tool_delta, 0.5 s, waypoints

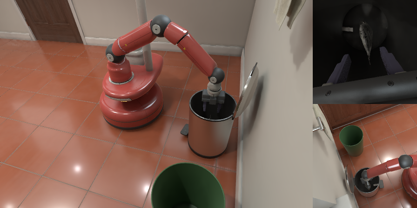R 232 784 765, 0 100 0, 97 0 -25, 62. Camera 1084, -6 68 73, 100 9 0

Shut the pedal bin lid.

R501502441490505507500
